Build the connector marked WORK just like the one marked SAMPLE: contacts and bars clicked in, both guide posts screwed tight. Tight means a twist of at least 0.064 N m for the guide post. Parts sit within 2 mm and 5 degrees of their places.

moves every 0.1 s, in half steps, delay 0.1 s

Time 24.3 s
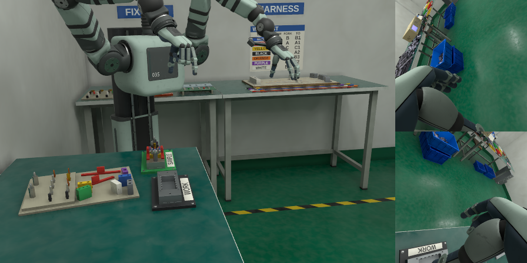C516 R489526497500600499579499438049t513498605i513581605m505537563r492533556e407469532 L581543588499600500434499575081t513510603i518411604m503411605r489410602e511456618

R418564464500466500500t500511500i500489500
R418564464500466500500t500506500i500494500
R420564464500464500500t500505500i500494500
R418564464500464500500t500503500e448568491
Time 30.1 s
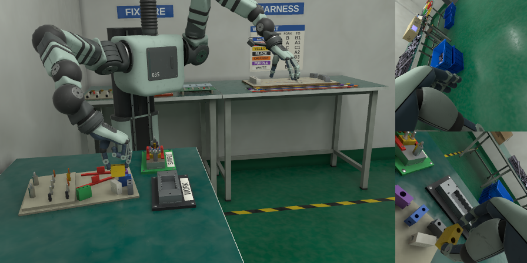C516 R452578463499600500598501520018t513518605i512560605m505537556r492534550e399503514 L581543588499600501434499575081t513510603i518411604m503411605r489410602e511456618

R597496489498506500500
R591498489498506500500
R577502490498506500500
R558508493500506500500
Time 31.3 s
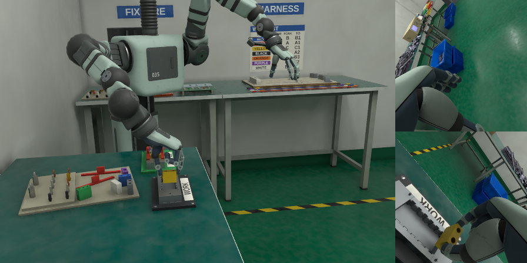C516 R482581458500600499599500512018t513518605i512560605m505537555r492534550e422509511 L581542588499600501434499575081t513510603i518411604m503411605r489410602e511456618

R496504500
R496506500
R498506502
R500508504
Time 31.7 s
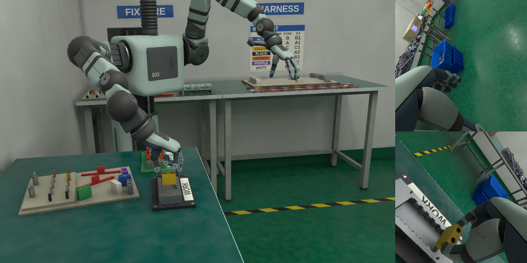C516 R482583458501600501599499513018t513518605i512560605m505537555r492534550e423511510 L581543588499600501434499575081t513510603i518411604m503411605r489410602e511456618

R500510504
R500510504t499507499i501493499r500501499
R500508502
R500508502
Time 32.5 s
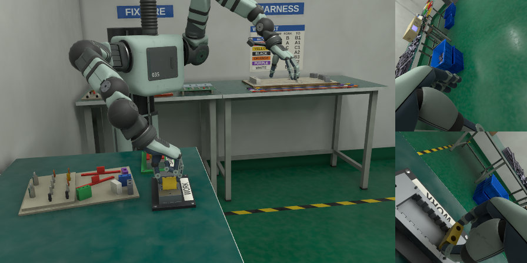C516 R482586458501600500599499513018t512518605i513560605m505537556r492535549e424514510 L581542588499600500434499575081t513510603i518411604m503411605r489410602e511456618

hold
hold
hold
hold
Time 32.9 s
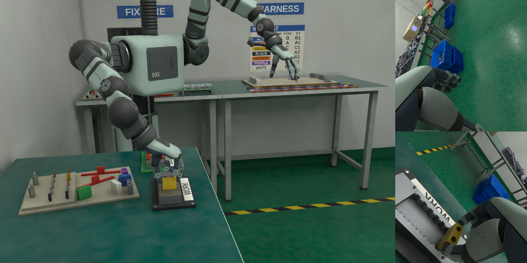C516 R482586458501600500599499513018t511518605i512560605m505537555r492535549e423513510 L581543588499600501434499575081t513510603i518411604m503411605r489410602e511456618

R500494504
R500492504502500500500
R498492502512500501500
R498494502524502501500t502507499i501494499
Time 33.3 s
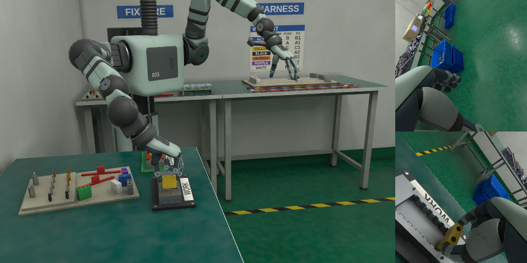C516 R482585458501600502599499513018t511518605i513560605m505537555r492535549e424513510 L581542588499600501434499575081t513510603i518411604m503411605r489410602e511456618

R500496500528504501500
R500496500528504503500e562572509
R500496504518502503500
hold
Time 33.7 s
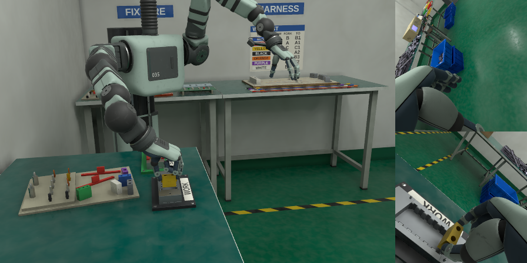C516 R482585458499598521599498510018t512518605i513560606m505537555r492535549e434523511 L581543588499600501434499575081t513510603i518411604m503411605r489410602e511456618

hold
hold
hold
hold
R498498506
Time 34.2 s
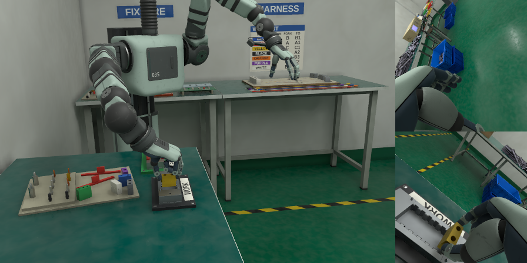C516 R482584458499597522599498510018t512518605i513560606m505537555r492535549e436526512 L581542588500600500434499575081t513510603i518411604m503411605r489410602e511456619

hold
R496496508
R498496508
hold
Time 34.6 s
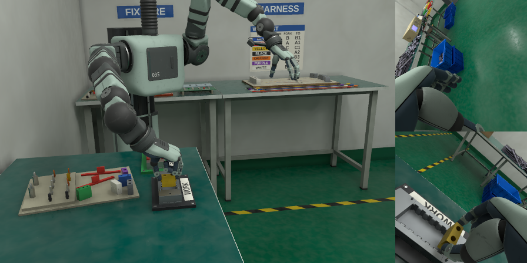C516 R482585458499597522599498510018t512518605i513560606m505537555r492535549e435525511 L581543588499600501434499575081t513510603i518411604m503411605r489410602e511456618

hold
hold
Re520512505
hold
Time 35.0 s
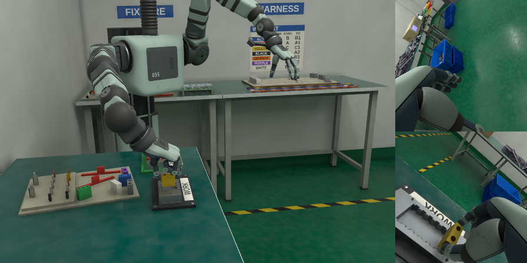C516 R481584458499597522599498510018t512518605i513560606m505537555r492535549e434525511 L581543588499600501434499575081t513510603i518411604m503411605r489410602e511456618

R502498506
R500500502498498500500e524528509
R500504504498496500500e520534509
R500506506e506526504
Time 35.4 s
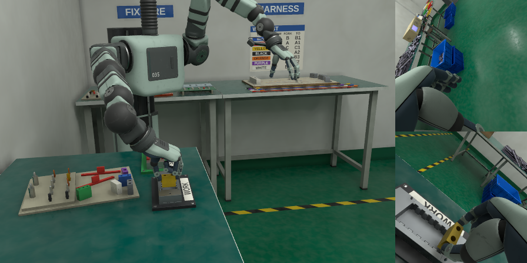C516 R482585458500598522599498511018t512518605i513560606m505537555r492535549e438528513 L581542588500600501434499575081t513510603i518411604m503411605r489410602e511456619

R498508506e492514502
R498508508e494512500
R498508508e504516506
R498508508e513522511
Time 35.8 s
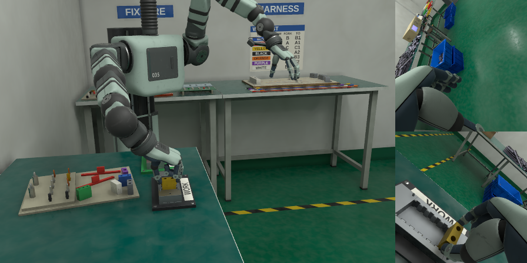C516 R482587458499598522599498512018t512518605i513560606m505537555r492535549e438532513 L581542588500600501434499575081t513510603i518411604m503411605r489410602e511456619

R499510510500500498500e517528513
R500508508e506516508
R498508508e492498500
R498504506e488490497
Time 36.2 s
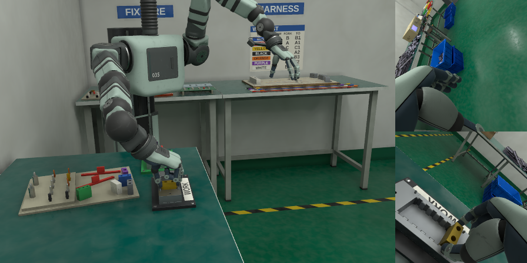C516 R482589458500598521599497512018t512518605i513560606m505537555r492535549e441536515 L581543588499600501434499575081t513510603i518411604m503411605r489410602e511456619

Re494496500
R500498506
hold
hold
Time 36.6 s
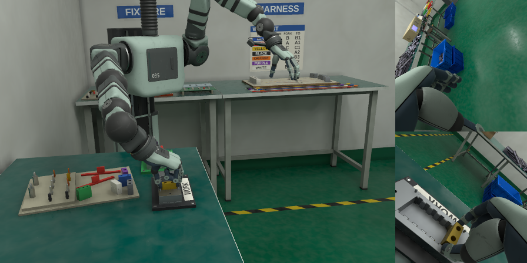C516 R482590458500598521599497512018t512518605i513560606m505537555r492535549e439535514 L581542588499600501434499575081t513510603i518411604m503411605r489410602e510457619

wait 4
R498494506e492488498
R498492508e486480493
Re496498498
Re514520505
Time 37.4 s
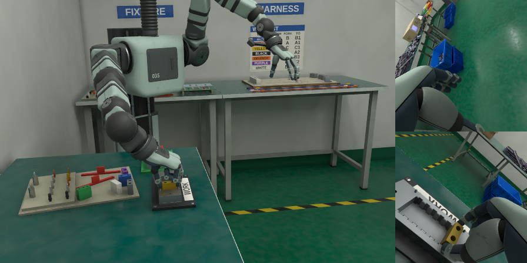C516 R482589458500598522599497512018t512518605i513560606m505537555r492535549e437533513 L581542588499600501434499575081t513510603i518411604m503411605r489410602e510457619

R500498508
hold
hold
hold
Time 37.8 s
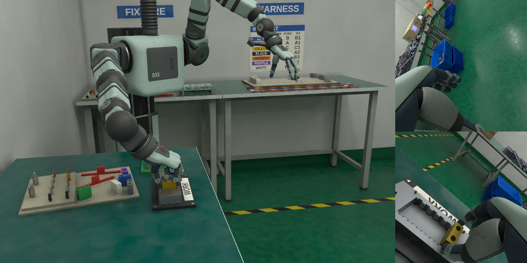C516 R482589458500598522599497512018t513518605i513560606m505537555r492535549e439535514 L581543588499600501434499575081t513510603i518411604m503411605r489410602e511456619

hold
hold
R498498508500500500500
hold
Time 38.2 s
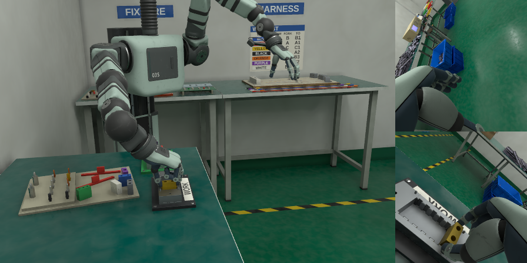C516 R482589458500598522599497512018t513518605i513560606m505537555r492535549e439535514 L581542588499600501434499575081t513510603i518411604m503411605r489410602e510456619

R498500508
hold
hold
R500498506e492486496
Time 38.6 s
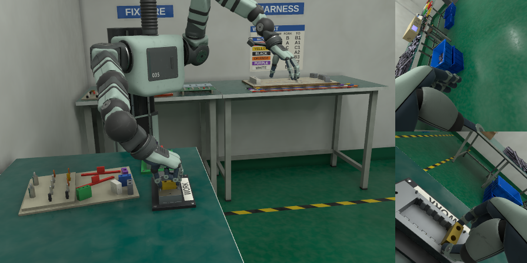C516 R482589458500598522599497512018t512518605i513561606m505537555r492535549e440536514 L581543588499600501434499575081t513510603i518411604m503411605r489410602e511456619

R502496502494500500500e467450482
R498496506488500497500
R495496510484502497500
R497496512482502497500
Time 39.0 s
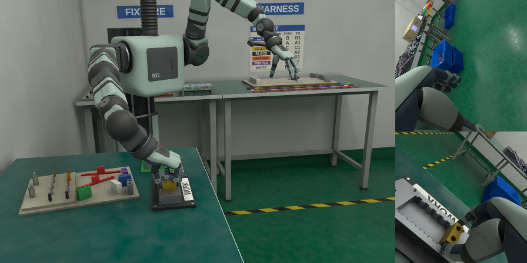C516 R482589458501598518599497512018t513518605i513560606m505537555r492535549e432526511 L581543588499600501434499575081t513510603i518411604m503411605r489410602e510457619

R499496510480502497500
R500498508478502497500
R500498508484500497500
hold
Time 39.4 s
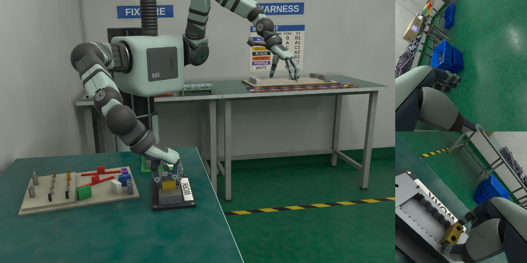C516 R482589458503600502599497511018t512518605i513561606m505537555r492535549e423513510 L581542588499600501434499575081t513510603i518411604m503411605r489410602e510457619

hold
hold
hold
hold
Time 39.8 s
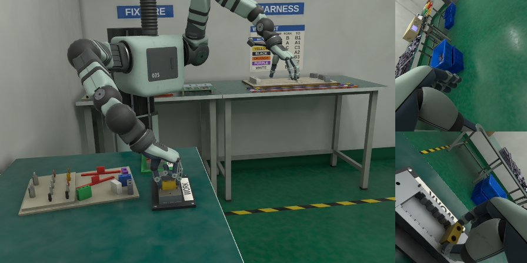C516 R482589459503600501599497511018t513518605i513561606m505537555r492535549e423513510 L581543588499600501434499575081t513510603i518411604m503411605r489410602e510457619

R500498500
R500498498
R502500500
R502502502
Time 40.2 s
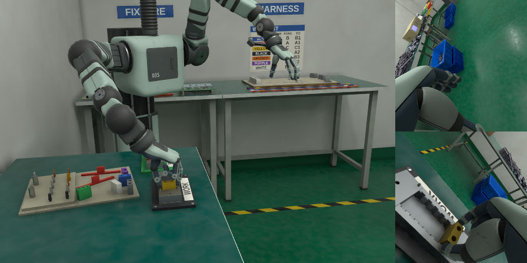C516 R482589458503600501599497511018t513518605i513561606m505537555r492535549e423514510 L581543588499600501434499575081t513510603i518411604m503411605r489410602e510457619

R500504502
R500504502
R500504504
R500498502
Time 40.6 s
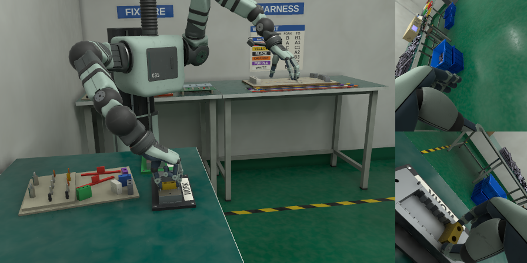C516 R482590458503600501599497511018t513518605i513561606m505537555r492535549e424515510 L581542588500600500434499575081t513510603i518411604m503411605r489410602e510457619

R500498502
hold
hold
hold
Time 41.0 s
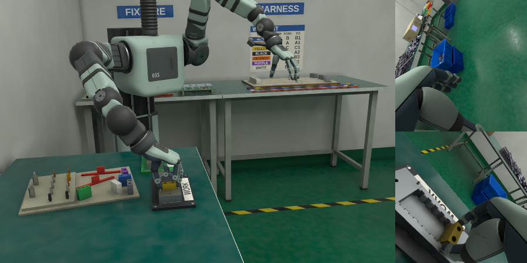C516 R482590458503600501599497511018t513518605i513561606m505537555r492535549e424514510 L581543588499600501434499575081t513510603i518411604m503411605r489410602e510457619

R500498504
Rt500505499
Rt500502500i500497500
Rt500499500i500501500
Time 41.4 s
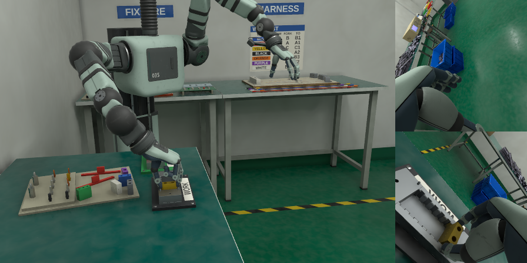C516 R482590458503600501599497511018t513518605i513561606m505537555r492535549e424514510 L581542588499600501434499575081t513510603i518411604m503411605r489410602e510457619

hold
Rt500499500i500501500
Rt500499500i500501500
Rt500497500i500502500
Rt500494500i500504500m500500501r500499501
